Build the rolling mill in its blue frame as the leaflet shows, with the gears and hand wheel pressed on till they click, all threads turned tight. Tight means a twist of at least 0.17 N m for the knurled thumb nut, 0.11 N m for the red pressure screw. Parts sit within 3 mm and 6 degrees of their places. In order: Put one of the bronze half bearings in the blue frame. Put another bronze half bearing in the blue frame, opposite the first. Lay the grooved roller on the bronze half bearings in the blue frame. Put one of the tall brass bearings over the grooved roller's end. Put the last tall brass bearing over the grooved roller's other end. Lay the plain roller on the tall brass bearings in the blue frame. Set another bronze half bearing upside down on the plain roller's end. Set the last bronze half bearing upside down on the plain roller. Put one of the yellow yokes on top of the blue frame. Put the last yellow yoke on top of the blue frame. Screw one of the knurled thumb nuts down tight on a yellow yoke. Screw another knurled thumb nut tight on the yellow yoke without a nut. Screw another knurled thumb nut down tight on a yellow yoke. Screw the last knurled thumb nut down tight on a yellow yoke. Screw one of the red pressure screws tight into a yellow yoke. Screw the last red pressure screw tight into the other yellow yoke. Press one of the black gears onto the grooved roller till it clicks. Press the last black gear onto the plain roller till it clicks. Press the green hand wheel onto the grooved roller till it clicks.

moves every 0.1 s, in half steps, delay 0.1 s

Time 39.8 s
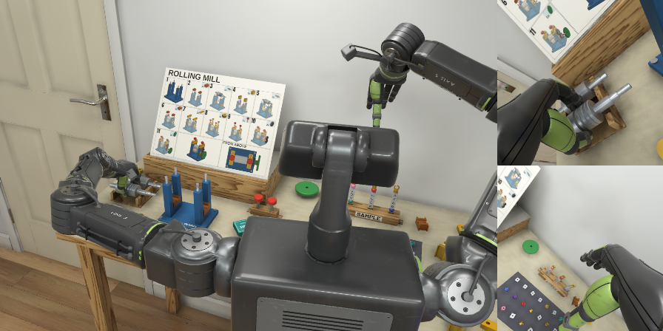C530 R577604494500600499514501599096t515488623i521606624m504606625r487607622l472604602e630580422 L410690541498598519465518408033t515476624i523429625m506428625r490458556l478458551e412636437

L520396489502500499500e494468486
L530388484502500499500
L541384481504500499500
L549390477504500499500
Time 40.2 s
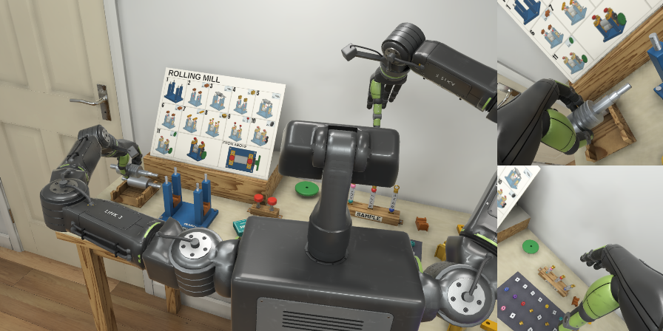C530 R577604493500600499514500599096t515488623i521606624m504606625r487607622l472604602e631580421 L415670539498598521465519408033t515476624i523429625m506428625r490458556l478458551e410630433

L564408469505500497500
L580432461505500497500
L595462455507500498500
L602480451507500496500
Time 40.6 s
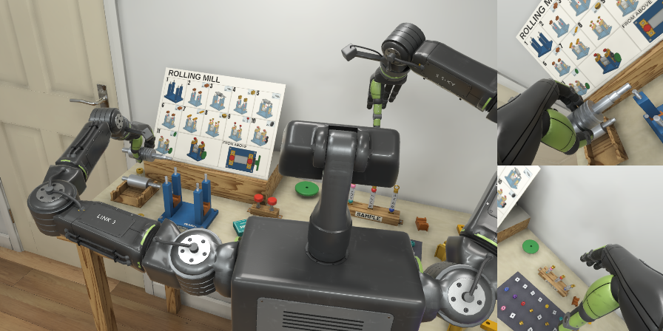C530 R577604493500600499514501599096t515488623i521606624m504606625r487607622l472604602e630580422 L429654533499597524466523409033t515476624i523429625m506428625r490458556l478458551e408628427

L607492449507500496500
L605494450507500496500
L595494453507500496500
L581496460506500495500
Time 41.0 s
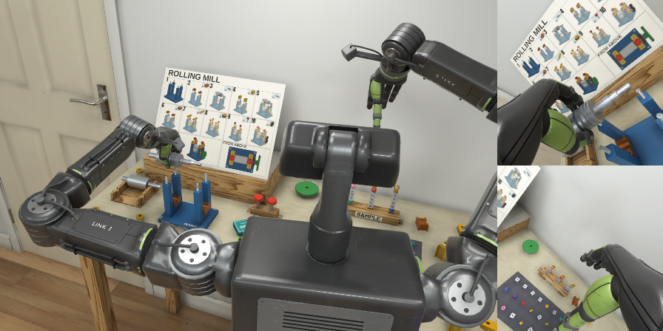C530 R577604493500600499514501599096t515488623i521606624m504606625r487607622l472604602e630580422 L451654523501595530467529410033t515476624i523429625m506428625r490458556l478458551e406631422

L554512472
L530528484501502498500
L511532493
L504524495
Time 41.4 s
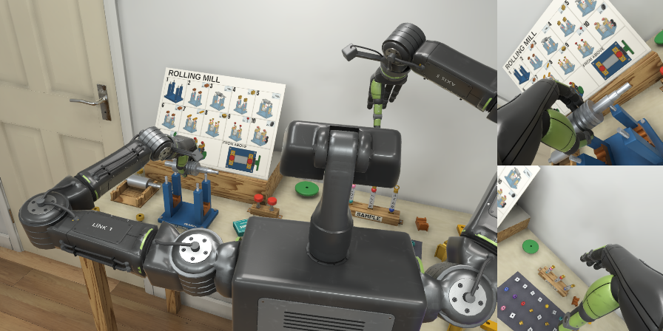C530 R578604493500600499514500599096t515488623i521606624m504606625r487607622l472604602e630580422 L461659519503595532467531411033t516476624i523429625m506429625r490458556l478458551e406632421

L501508496
hold
L503492497
hold
